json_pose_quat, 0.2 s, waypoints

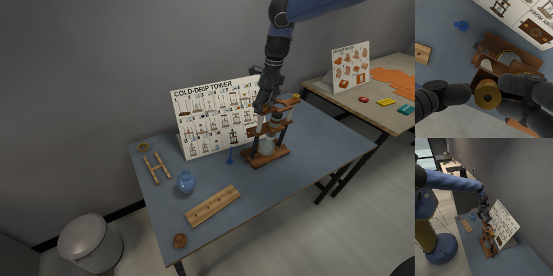R 738 -359 326, -1 0 -100, 66 -75 0, 28, tips 0 -25 158, 15 24 160, -15 25 160. Base. Head -10 43. Camera 138 -21 775, 72 -13 -69, -18 -98 0
{"arm": {"position": [0.738, -0.359, 0.326], "rotation": [0.001, -0.936, -0.351, 0.003], "gripper": 0.028, "thumb": [0.000, -0.025, 0.158], "index": [0.015, 0.024, 0.160], "middle": [-0.015, 0.025, 0.160]}, "base": [0.000, 0.000, 0.000], "head": [-0.178, 0.752]}

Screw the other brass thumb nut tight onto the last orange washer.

{"arm": {"rotation": [0.002, -0.942, -0.335, 0.004], "gripper": 0.022, "thumb": [0.000, -0.020, 0.158], "index": [0.015, 0.020, 0.160], "middle": [-0.015, 0.020, 0.160]}, "base": [0.000, 0.000, -0.001], "head": [-0.181, 0.754]}
